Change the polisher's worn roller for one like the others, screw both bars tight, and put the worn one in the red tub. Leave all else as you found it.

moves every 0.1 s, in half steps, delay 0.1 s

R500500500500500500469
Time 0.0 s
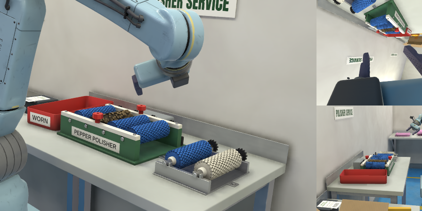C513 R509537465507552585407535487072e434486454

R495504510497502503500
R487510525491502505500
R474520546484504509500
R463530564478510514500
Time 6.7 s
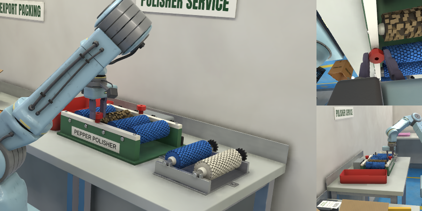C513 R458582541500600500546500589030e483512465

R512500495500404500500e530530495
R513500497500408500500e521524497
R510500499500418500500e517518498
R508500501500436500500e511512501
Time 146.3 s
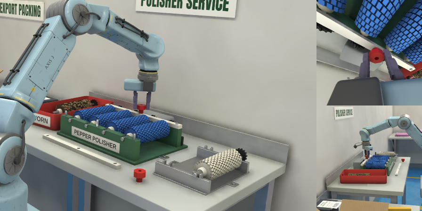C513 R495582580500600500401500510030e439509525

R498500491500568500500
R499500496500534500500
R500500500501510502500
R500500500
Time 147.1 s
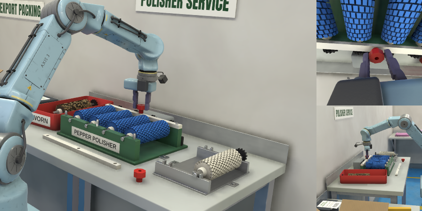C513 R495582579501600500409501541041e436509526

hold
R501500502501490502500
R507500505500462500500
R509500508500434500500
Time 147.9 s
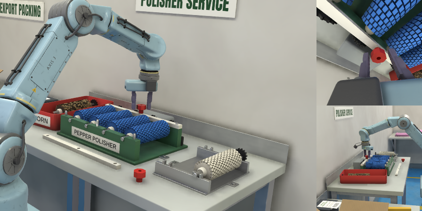C513 R495582583500600500410500456040e443509524

R489500512500392500500
R486500512500394500500
R484500509500394500500
R483500504500392497500
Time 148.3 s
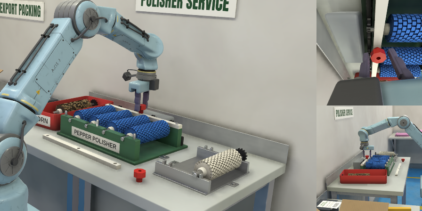C513 R493582585499600500471500404040e447509521

R482498500500392497500
R483500499500392500500
R485500495500392500500
R485500489500392500500
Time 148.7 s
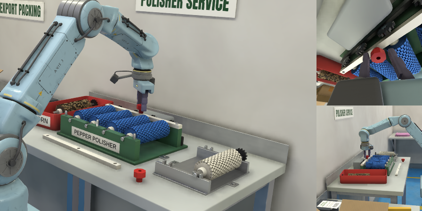C513 R489582585500600500551500414040e450507517

R487500488499392498500
R491500487500394497500
R493500485502394499500
R497500481500392500500
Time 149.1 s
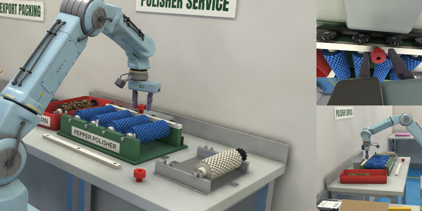C513 R487582582500600500598500480040e452505512

R501500483500396500500
R504500483500394500500e527498474
R507500483499396498500e529502475
R509502486499396498500
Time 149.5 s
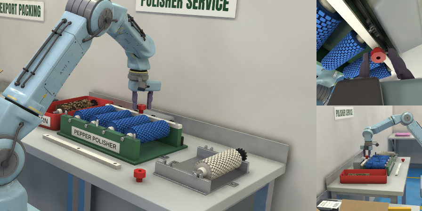C513 R488582578500600500583500556040e458505506

R509500489500396500500
R513500491500398500500
R516500494500400500500
R517500498500400500500
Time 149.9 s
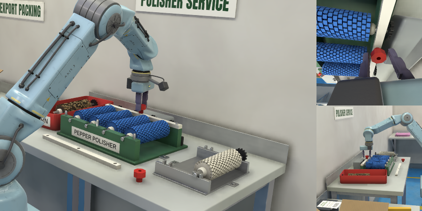C513 R490582576500600500519500598040e463507503

R514500501500412500500
R511500506500426500500
R508500506500450500500
R503502503500480500500
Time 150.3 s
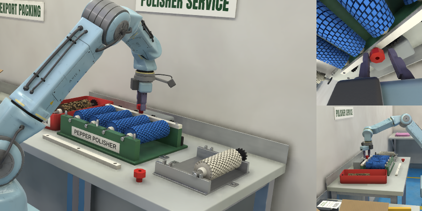C513 R493582577500600500464500593040e468509502

hold
hold
R500500500500500500460
hold
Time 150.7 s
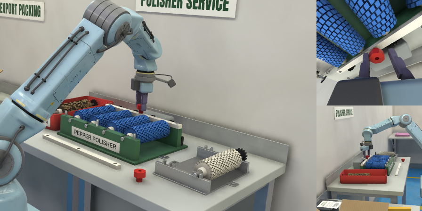C513 R493582577500600500463500593039e468509502

hold
hold
hold
hold
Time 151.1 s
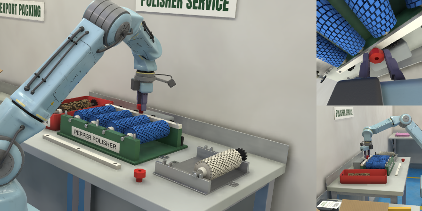C513 R493582577500600500462500593030e468509502

R500500500500502500500
R497500497500524500500
R493500498500552500500
R490500498500578500500
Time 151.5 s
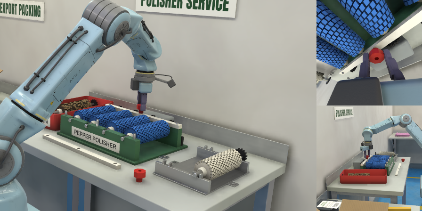C513 R492582577500600500481500598030e466509503

R487500501501594502500
R487500503501602502500
R488500505501602502500
R488500508500602500500
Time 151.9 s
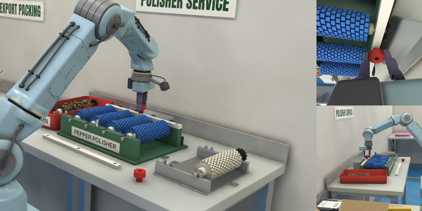C513 R489582578500600500553500585030e461506505

R489500509500604500500
R492500512500604500500
R495500512500606500500
R498500513501608502500
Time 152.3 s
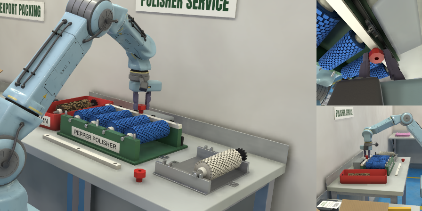C513 R488582580500600500598500521030e455505509

R501500513501608502500
R503500513501608502500e489506518
R506500513501608502500
R509500511500608503500
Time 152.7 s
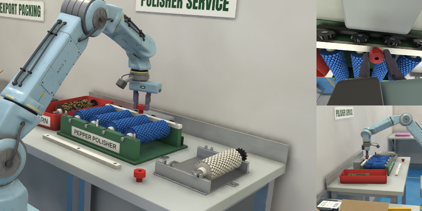C513 R488582583501600500582500443030e451506514

R511500509500608503500
R514500507501608502500
R514500504501606502500
R514500501501608502500
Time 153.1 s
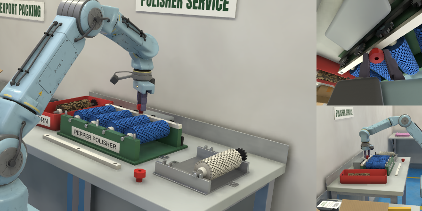C513 R491582585500600499514499401030e448508519

R514500498501608502500
R515500495501608502500
R512500492501606502500
R511500491501608502500
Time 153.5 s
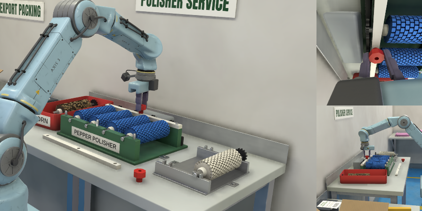C513 R494582584500600499437499423030e445509522

R508500488501608502500
R507500486501608502500
R504500486500608500500
R501500486500598500500
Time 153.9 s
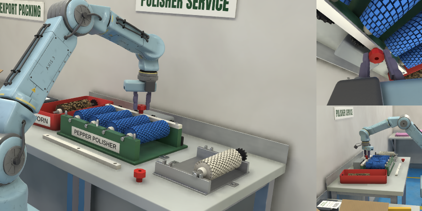C513 R495582581500600500400500495030e440509525

R498500489500582500500
R498500491500560500500
R499500496500530500500
hold
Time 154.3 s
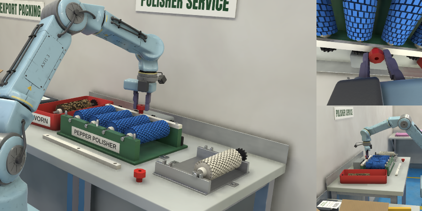C513 R495582579500600500408500539030e436509526

hold
R500500500500498500511
hold
hold
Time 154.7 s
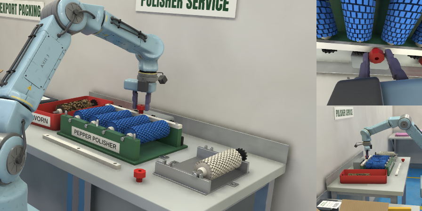C513 R495582579500600500408500539041e436509526

hold
R500500500500498500500
R505498503500474500500
R508498506500442500500
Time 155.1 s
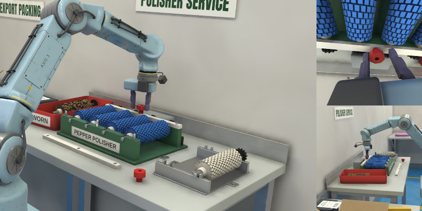C513 R495582579501600500407501536041e436509526

R506500510500416500500
R500500516500402500500
R496500517500394500500
R493500517499392498500e528498486
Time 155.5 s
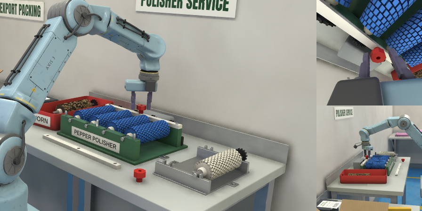C513 R496582583500600500408500461041e443510524

R489498515500392497500e524496485
R488500510500394500500
R485500507500394500500
R484500506500390500500
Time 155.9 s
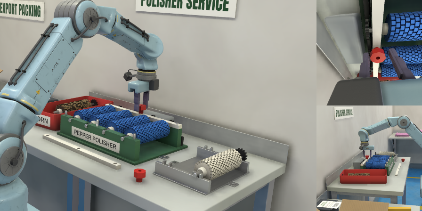C513 R493582585500600500466500406041e447509521

R481500503499392498500
R483500499500394497500
R483500496502392499500
R485500492500392500500
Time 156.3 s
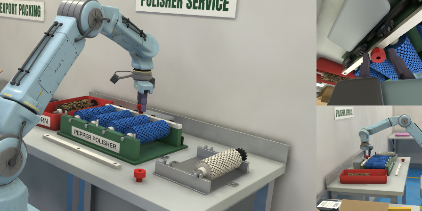C513 R489582585500600500546500411041e450507517

R488500489499392498500
R490500485499394498500
R491500484500392500500
R496500483500392500500
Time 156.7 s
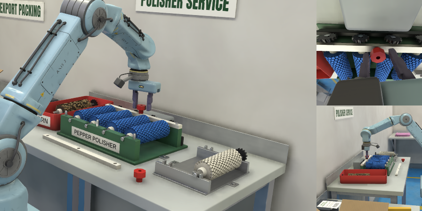C513 R487582582500600500597500474041e453506512

R498500483500394500500
R501500483500396500500
R507500486502398499500
R509500486502396499500
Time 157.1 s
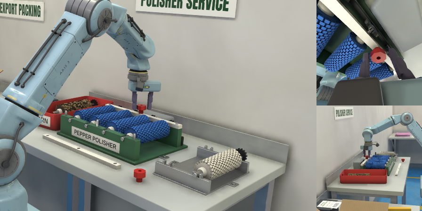C513 R487582579500600500586500552041e457505507

R511502488499398498500
R515500490499398498500
R515500493500398500500
R516500497500400500500e534514484
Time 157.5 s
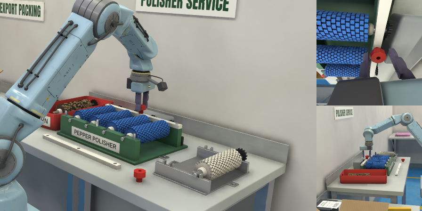C513 R490582576500600500525500597041e462506503

R514500501500406500500
R512500505500420500500
R508500506500442500500
R503500503500474500500
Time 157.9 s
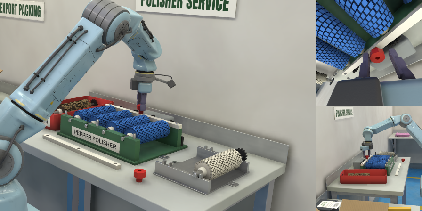C513 R493582577500600500465500594041e468509502

R500500500500494500500
hold
hold
R500500500500500500460
hold
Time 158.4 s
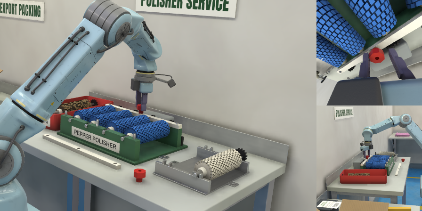C513 R493582577500600500463500593041e468509502

hold
hold
hold
hold
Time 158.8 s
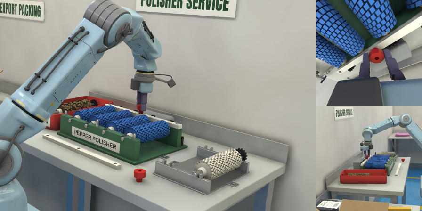C513 R493582577500600500463500593030e468510502

R499500498500516500500
R496500498500544500500
R490500498500572500500
R489500499500590500500
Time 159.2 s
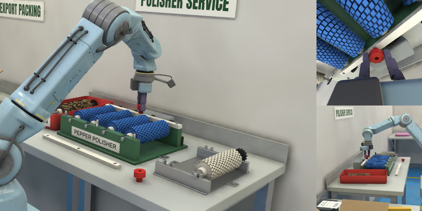C513 R492582577500600500484500599030e466508503

R487500501501600502500
R487500503501602502500
R490500506500604500500
R491500508500604500500
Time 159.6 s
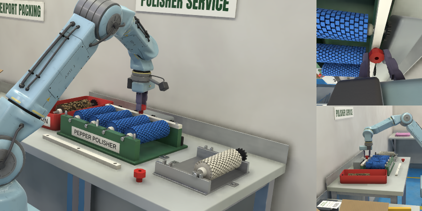C513 R489582578500600500556500583030e460506506

R492500509500604500500
R494500511501604502500
R498500513501606502500
R501500513498608501500
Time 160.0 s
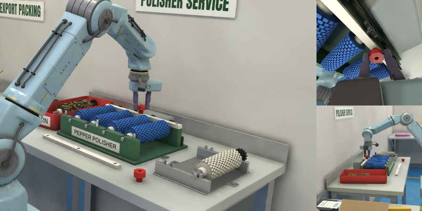C513 R488582580500600500599500517030e454505510

R502500511500608503500
R505500512500608503500
R506500510500608503500
R509500508500610503500e492508518
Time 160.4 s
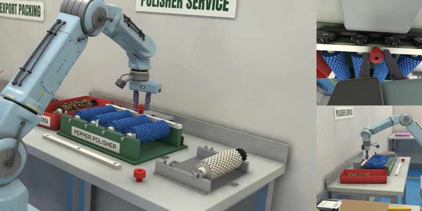C513 R488582583501600500579499439030e450506515

R511500506501608502500
R513500502501608502500
R514500501501608502500
R513500497503608503500
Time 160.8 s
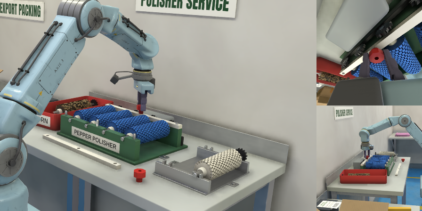C513 R491582585501600499509499400030e448508519

R512500495501608502500
R512500492501608502500
R511500491501606502500
R508500488501606502500
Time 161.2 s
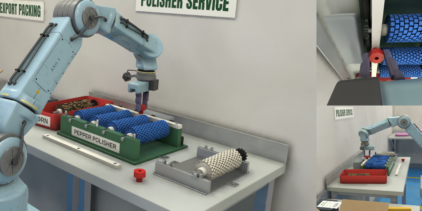C513 R494582584500600500433500426030e444509522

R505500488501608502500
R502502487501608502500
R501502486500606503500
R498502489500590503500
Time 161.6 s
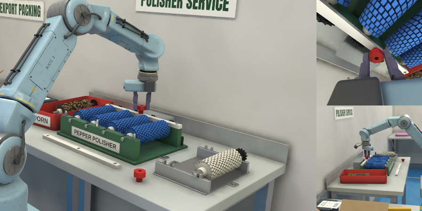C513 R495582581500600500400500499030e439509525

R498500491498568501500
R499500496498538501500
R499500498500512500500
R500500500
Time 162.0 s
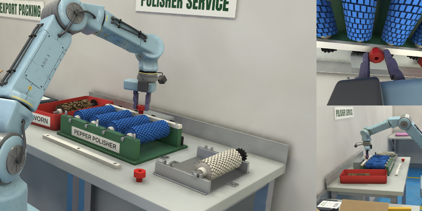C513 R495582579500600500408500539030e436509526

hold
R500500500500500500511
hold
hold
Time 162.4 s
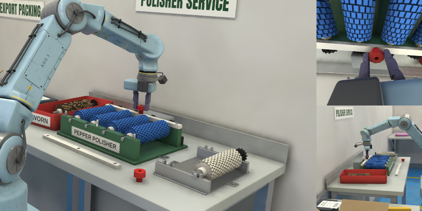C513 R495582579500600500408500540038e436509526

hold
R501500502501492502500
R505500506500464500500
R508500509500432500500
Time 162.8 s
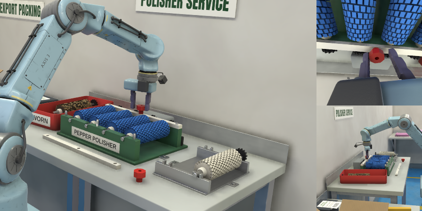C513 R495582579500600500406500534041e438509526

R505502512500406500500
R500500516500390500500
R494500518500388497500
R490500516500388497500
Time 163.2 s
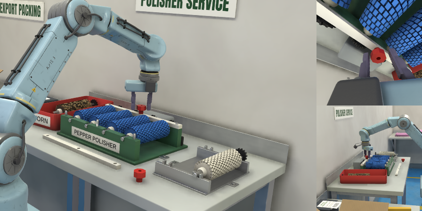C513 R496583583500600500408500462041e443509524

R488498513500386500500
R486500512500386500500
R484500506499386498500e521496482
R481500503499388498500
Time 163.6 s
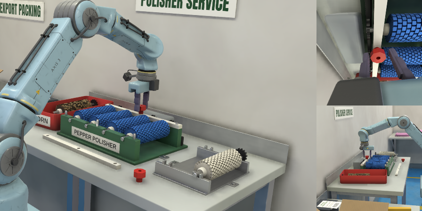C513 R493583585500600500470500404041e448509520

R486500496500406500500
R489500494500426500500
R495500494500460500500
R499500498500488500500
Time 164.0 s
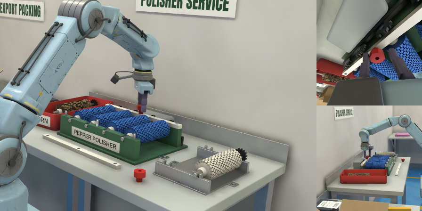C513 R490582585500600500534500406041e450508517

hold
hold
R500500500500502500460
hold
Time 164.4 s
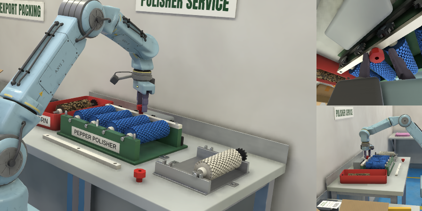C513 R490583585500600500536500407039e450508517

hold
hold
hold
hold
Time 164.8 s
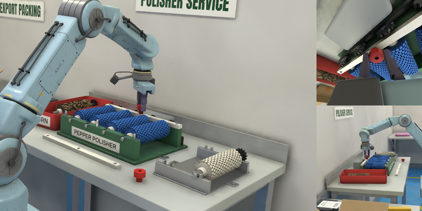C513 R490583584500600500536500407030e450508517

R501500502500506500500
R504500502500528500500
R507500502500552500500
R511500501500574500500
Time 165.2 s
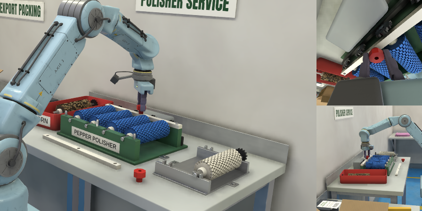C513 R491583585500600500516500401030e449508518

R511500498500586500500
R510500496501576502500
R507500496501558502500
R503500497500532500500
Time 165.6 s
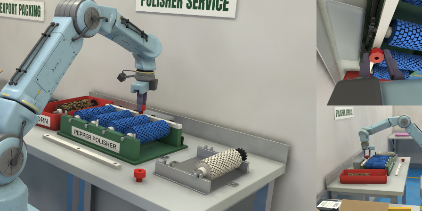C513 R493583584500600500460500408030e446509521

R502500499
hold
R502500499500500500500
R502500499500504500500
R503500497500518500500
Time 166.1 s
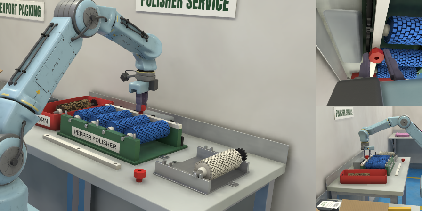C513 R493583584500600500456500410030e446509521

R505500496500536500500
R506500495501554502500
R508500493501566502500
R505500493500558500500
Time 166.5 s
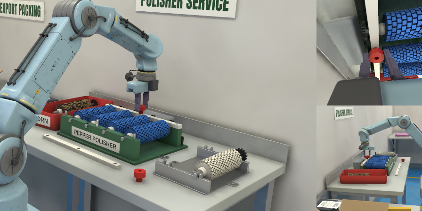C513 R494583584500600500430500428030e444509522

R503500495500538500500
R502500496500520500500
hold
hold
